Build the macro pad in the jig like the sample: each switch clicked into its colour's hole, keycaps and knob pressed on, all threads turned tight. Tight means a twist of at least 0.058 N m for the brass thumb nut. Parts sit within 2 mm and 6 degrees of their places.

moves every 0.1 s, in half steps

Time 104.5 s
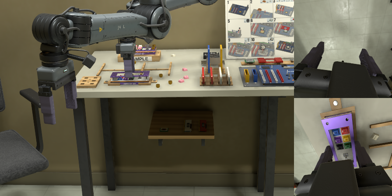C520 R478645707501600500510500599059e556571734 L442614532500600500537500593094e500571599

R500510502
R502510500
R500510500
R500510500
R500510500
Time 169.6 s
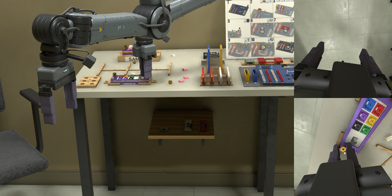C520 R493646701500600500443500582021e575568734 L442614532500600500537500593094e500571599

R500500498500388500500
R500500500500390500500
R500500500500390498500
R500500498500390498500
R500500498500388500500
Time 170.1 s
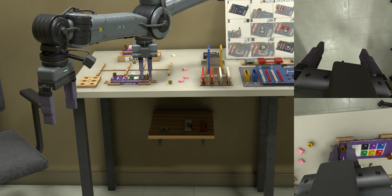C520 R493646701500600500401500488021e568569740 L442614532500600500537500593094e500571599

R500500500500388500500
R500500502500388498500
R500500500500390498500
R500500498500390498500
R502500500500390498500
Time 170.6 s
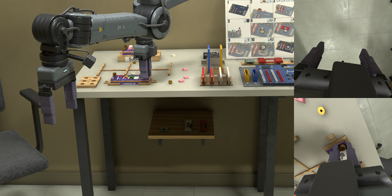C520 R493646701500600501465501406021e553567752 L442614532500600500537500593094e500571599

R500500500498388500500e443480543
R500500500498388500500
R502500500500390498500
R500500500500390498500
R498500500500388500500e447476524
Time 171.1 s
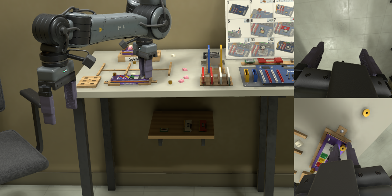C520 R493646701500600500566500425021e536560763 L442614532500600500537500593094e501571599

R500500500500388500500
R502500498500392498500
R500500498498404498500
R498500500498420500500
R500500502500454500500
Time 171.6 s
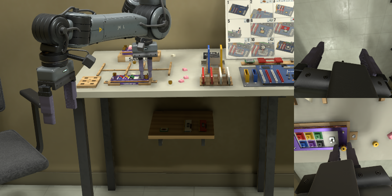C520 R493646701500600500599500512021e523554768 L442614532500600500537500593094e500571599

hold
hold
hold
R500500500500502500486
R500500500500508500500
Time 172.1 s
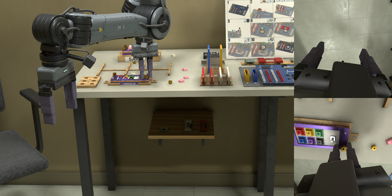C520 R493646701500600500599500516021e523553768 L442614532500600500537500593094e500571599

R500500500500530500500e519510494
R500500500500556500500
R502500500500580500500
R502500500500596500500
R502500500500604500500e549526481
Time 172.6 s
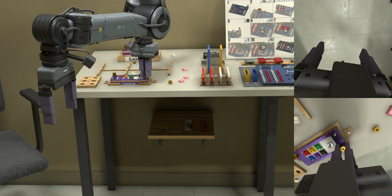C520 R493646701500600500591500458013e531557765 L442614532500600500537500593094e500571599

R500500500500606500500
R500500498500604500500
R500500498500606500500e555524469
R500500500500606500500
R500500500500606500500
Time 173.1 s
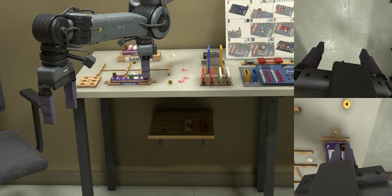C520 R493646701500600500501500400013e545564757 L442614532500600500537500593094e500571599

R500500500500606500500e559520459
R500500500500606500500
R502500500500604500500
R500500500500604500500
R500500498500606500500
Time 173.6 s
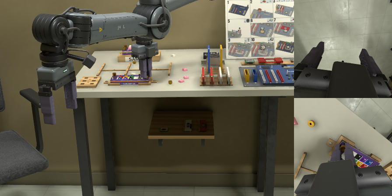C520 R493646701500600500415500447013e561568746 L442614532500600500537500593094e500571599

R500500498500606500500
R500500498500604500500
R500500498500604500500
R500500498500606500500
R500500498500606500500
